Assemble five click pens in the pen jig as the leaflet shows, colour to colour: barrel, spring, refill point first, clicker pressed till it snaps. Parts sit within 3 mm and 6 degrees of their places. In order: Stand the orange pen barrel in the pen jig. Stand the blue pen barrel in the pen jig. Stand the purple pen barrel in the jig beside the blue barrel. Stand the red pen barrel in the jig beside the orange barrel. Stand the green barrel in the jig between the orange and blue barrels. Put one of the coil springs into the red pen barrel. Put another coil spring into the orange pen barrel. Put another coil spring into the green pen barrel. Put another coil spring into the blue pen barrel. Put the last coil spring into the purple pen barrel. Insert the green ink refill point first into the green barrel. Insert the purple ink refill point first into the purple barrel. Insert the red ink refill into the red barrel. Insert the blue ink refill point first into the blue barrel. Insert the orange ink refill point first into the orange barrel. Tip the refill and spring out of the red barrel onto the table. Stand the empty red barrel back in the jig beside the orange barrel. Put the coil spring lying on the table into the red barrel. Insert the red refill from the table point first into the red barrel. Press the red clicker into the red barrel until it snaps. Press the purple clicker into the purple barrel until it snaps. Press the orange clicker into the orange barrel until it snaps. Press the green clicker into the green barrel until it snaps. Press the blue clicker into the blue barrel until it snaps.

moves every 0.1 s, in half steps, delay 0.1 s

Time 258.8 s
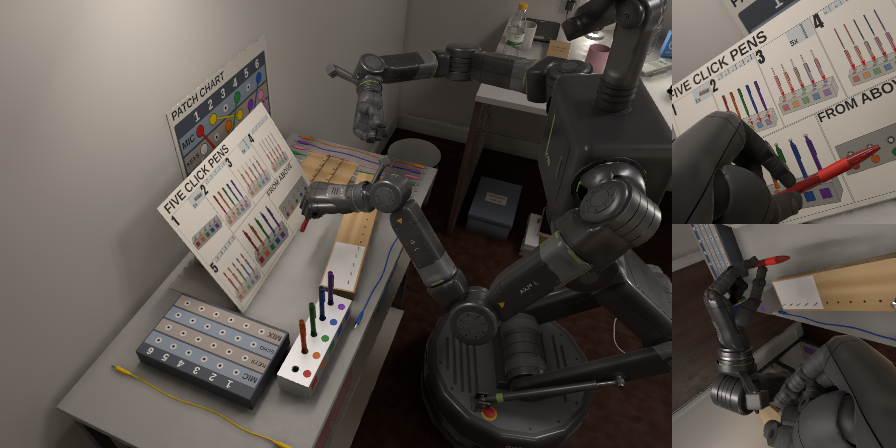C545 R522662495524468408473588462004t515533624i516561625m506543575r490540566l479539560e589665583 L486694460457588521588546487000t515463625i516444626m506456567r490458559l478459553e572712401

L489432418488464514500
L485446403492464511500
L480458392495464509500
L479464388497464510500
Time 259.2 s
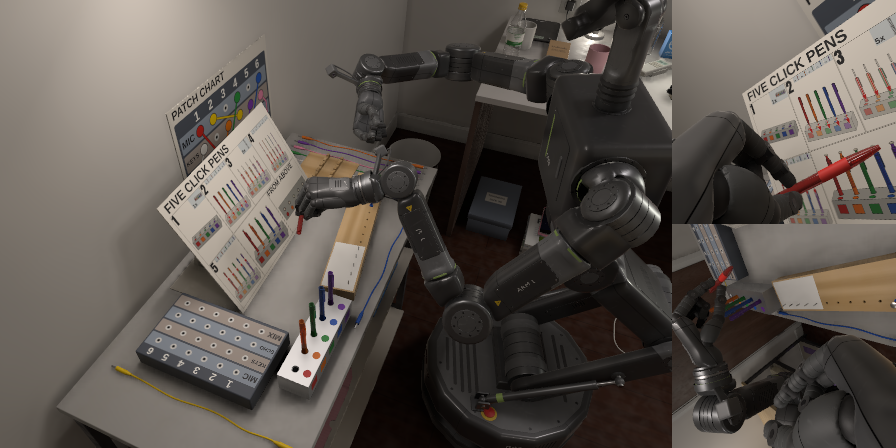C545 R522663495524468408473588462004t515533624i516561625m506543575r490540566l479539560e589665583 L483681443447585503585553506000t515463625i516444626m506456567r490458559l478459553e567708399

L479468388495466509500e495484465
L481470390495466507500e493482465
L481470403497470508500e492484471
L485476417497474506500e493488479
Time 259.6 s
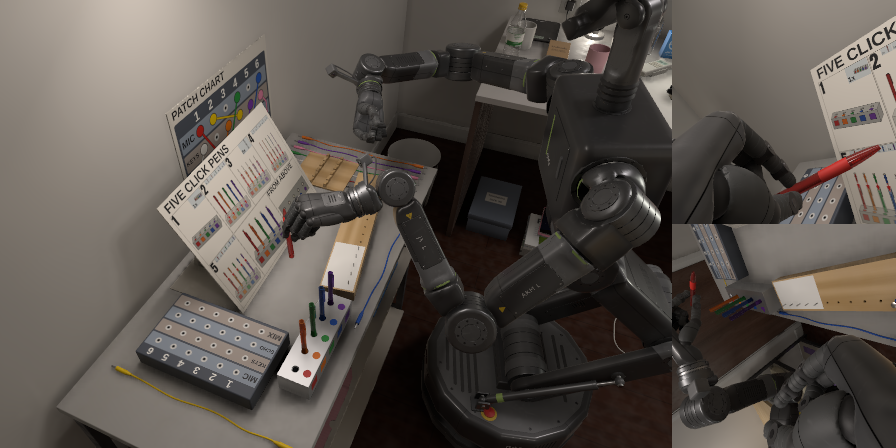C545 R522662495524468408473588462004t515533624i516561625m506543575r490540566l479539560e589665583 L478675421443581488578558523000t515463625i516444626m506456567r490458559l478459553e566705392

L488482438497480504500e496490485
L494486459497486504500e497492492
L499492480e499496496
L501496492t502493498
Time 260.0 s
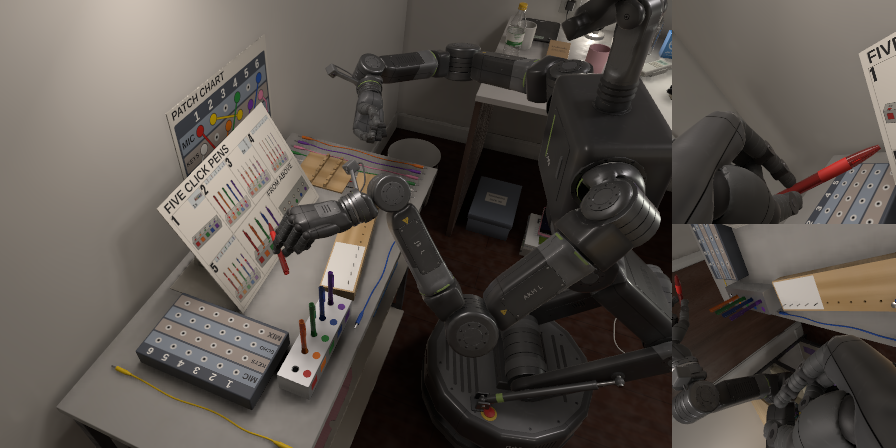C545 R522662495524468408473588462004t515533624i516561625m506543575r490540566l479539560e589665583 L476672409443579480573561532000t515463625i516444626m506456567r490458559l478459553e565703389

hold
hold
hold
hold
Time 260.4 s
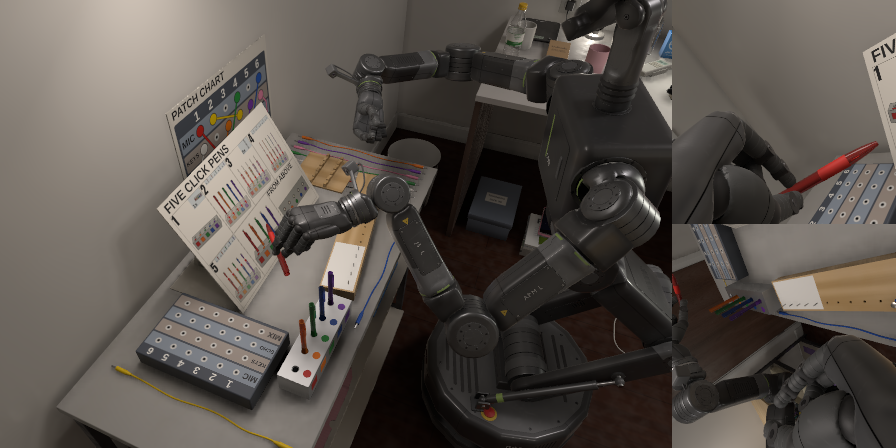C545 R522663495524468408473588462004t515533624i516561625m506543575r490540566l479539560e589665583 L476672409443579479573561532000t515463625i516444626m506456567r490458559l478459553e565703389

L489410490482496546500
L484322484463494592500e494480467
L511272493453496619500e496476459
L547278508449496620500e497478461
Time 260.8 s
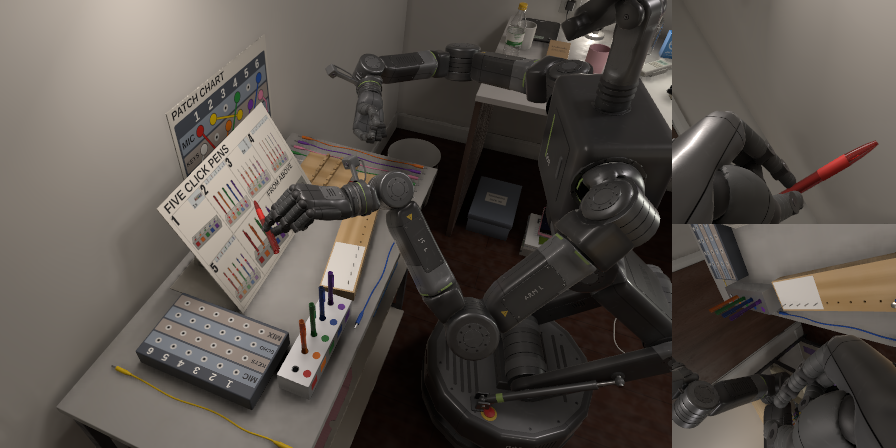C545 R522663495524468408473588462004t515533624i516561625m506543575r490540566l479539560e589665583 L472649406419548467543588522000t515463625i516444626m506456567r490458559l478459553e564701386

L587302528450496616500e497466449
L615326544450496612500e494452443
L645360558452498613500e493436432
L674388570450498616500e490430438
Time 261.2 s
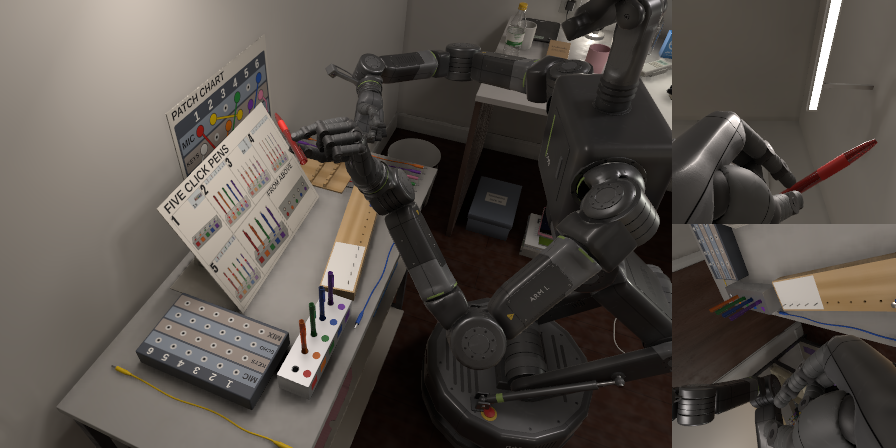C545 R522662495524468408473588462004t515533624i516561625m506543575r490540566l479539560e589665583 L486613410411477461477597494000t515463625i516444626m506456567r490458559l478459553e564694377

L695434579449498618500e493434447
L708474585447496622500
L708526589447496624500
L696570585447496622500
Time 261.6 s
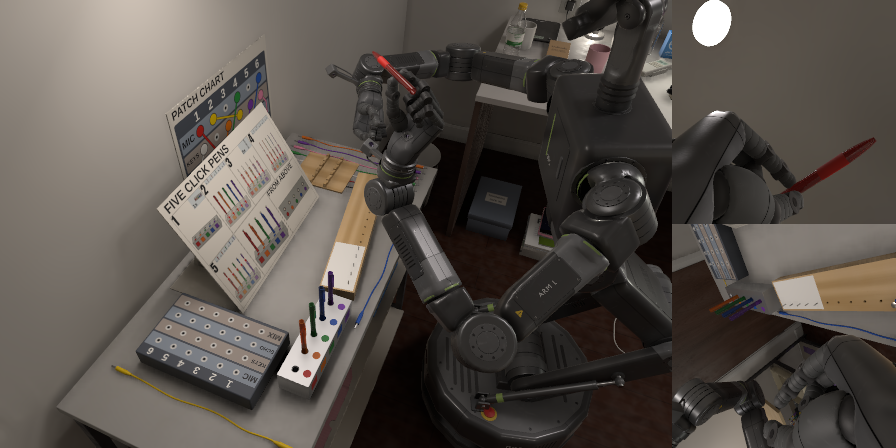C545 R522662495524468408473588462004t515533624i516561625m506543575r490540566l479539560e589665583 L525595426459411479418546467000t516463625i516444626m506456567r490458559l478459553e562682366

L641572562461498592500
L569540528
L470480484506502483500
L386428446530504427500
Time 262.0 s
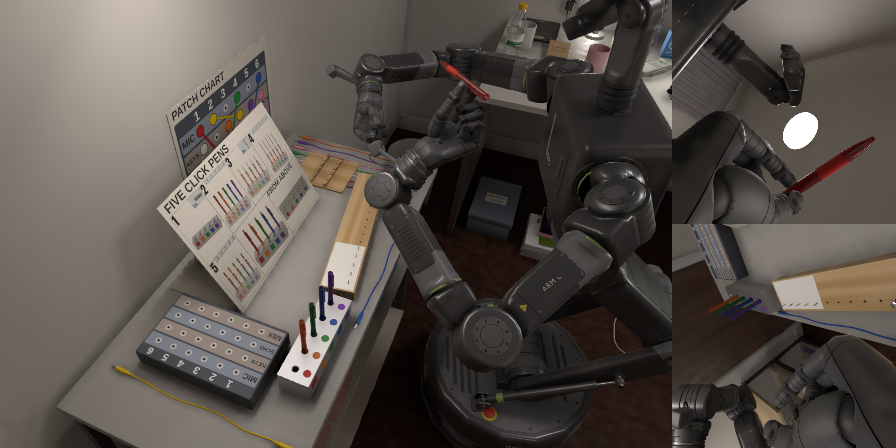C545 R522663495524468408473588462004t515533624i516561625m506543575r490540566l479539560e589665583 L554606439515401503409485462000t516463625i516444626m506456567r490458559l478459553e561675363

L327426422545504395500e504556531
L300458412551504382500e506568541
L298510414551506380500e510572546
L311552422550506386500
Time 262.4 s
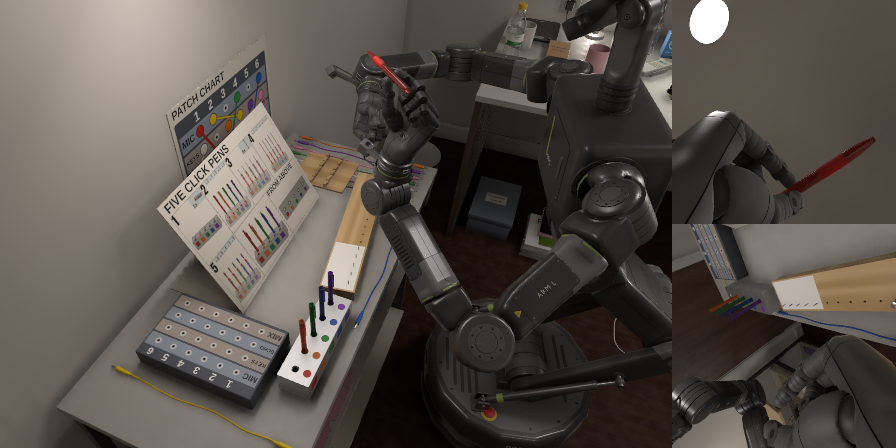C545 R522663495524468408473588462004t515533624i516561625m506543575r490540566l479539560e589665583 L517595423449417476423556470000t516463625i516444626m506456567r490458559l478459553e562683367

L328594430548504385500e512584576
L349630441548504385500e518602622
L377664453548504385500e522592634
L411690470548506385500e517556599
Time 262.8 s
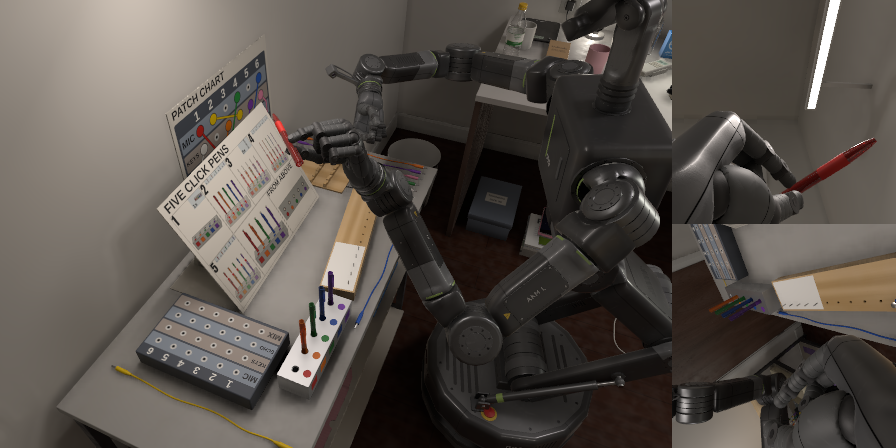C545 R522663495524468408473588462004t515533624i516561625m506543575r490540566l479539560e589665583 L482617409409487461486599499000t516463625i516444626m506456567r490458559l478459553e564699382

L446712484551506382500e508526562
L487722504551506380500e503516549
L516694516542506397500e502510547
L520614515525504437500
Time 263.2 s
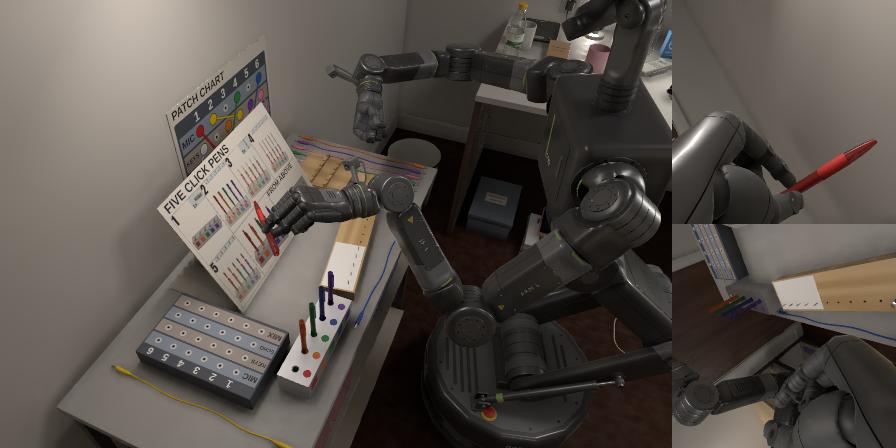C545 R522662495524468408473588462004t515533624i516561625m506543575r490540566l479539560e589665583 L473662407429566474559575529000t516463625i516444626m506456567r490458559l478459553e567707397

L506504501501500492500
L488388486477496553500
L488314484461494596500e494486459
L517282496452496615500e496486457
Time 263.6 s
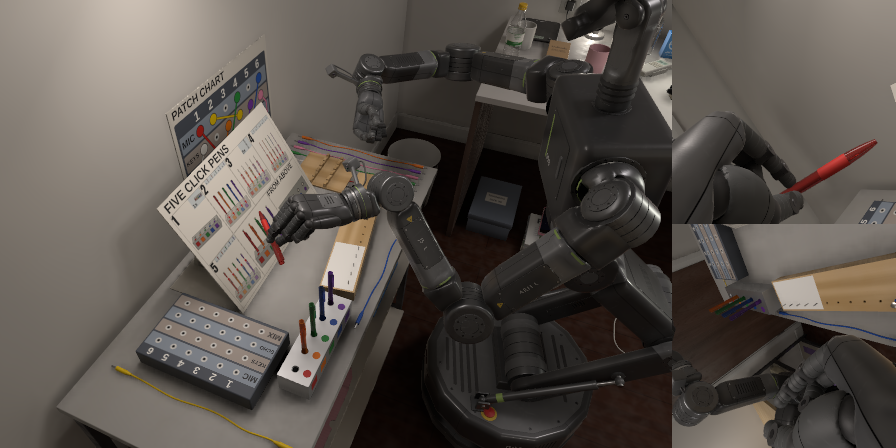C545 R522663495524468408473588462004t515533624i516561625m506543575r490540566l479539560e589665583 L473658407426561471555579527000t516463625i516444626m506456567r490458559l478459553e567707399

L553290513450496614500e497482451
L592310533450496612500t500493498e490456412
L622330549450498614500e481420374
L653368559450498612500e485406377
